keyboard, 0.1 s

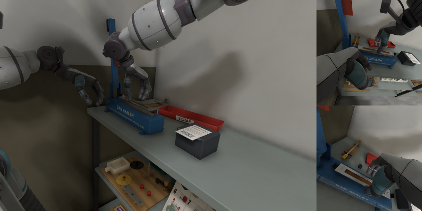R -82 212 807, 2 100 1, 75 -2 66, 46, tips 21 25 153, 34 92 155, 9 92 155. L -255 228 738, 53 70 -47, -58 -11 -81, 30, tips 21 -33 153, 30 -83 155, 6 -83 155. Base. Camera 334, 3 29 96, 99 -10 0

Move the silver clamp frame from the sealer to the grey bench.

R> d1 f3 w1
